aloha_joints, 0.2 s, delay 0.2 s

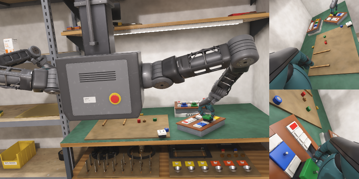R joints 47 116 -81 122 125 -16 -76, 361 -505 80, 26 -23 -94, 69 72 1, 39, tips 15 21 124, 24 76 125, 7 76 125, -10 43 56. L joints 63 117 -46 127 136 -70 -46, 321 382 329, 1 1 -100, -51 86 0, 96, tips 15 12 123, 21 -106 124, 4 -106 125, -13 -107 122. Torso joints 378. Base. Camera -924 -256 538, 97 13 -21, 12 -99 -8
[1.098, 2.036, -0.809, 2.217, 2.378, -1.229, -0.807, 1.00, 0.015, 0.012, 0.123, 0.021, -0.106, 0.124, 0.004, -0.106, 0.125, -0.013, -0.107, 0.122, 0.815, 2.017, -1.416, 2.124, 2.186, -0.287, -1.334, 0.41, 0.015, 0.021, 0.124, 0.024, 0.076, 0.125, 0.007, 0.076, 0.125, -0.010, 0.043, 0.056, 0.378, 0.000, 0.000, 0.000]

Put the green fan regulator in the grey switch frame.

[1.098, 2.036, -0.809, 2.217, 2.378, -1.229, -0.807, 1.00, 0.015, 0.012, 0.123, 0.021, -0.106, 0.124, 0.004, -0.106, 0.125, -0.013, -0.107, 0.122, 0.815, 1.986, -1.456, 2.104, 2.182, -0.255, -1.346, 0.26, 0.018, 0.045, 0.118, 0.022, 0.064, 0.123, 0.006, 0.065, 0.122, -0.010, 0.043, 0.056, 0.378, 0.000, 0.000, 0.000]
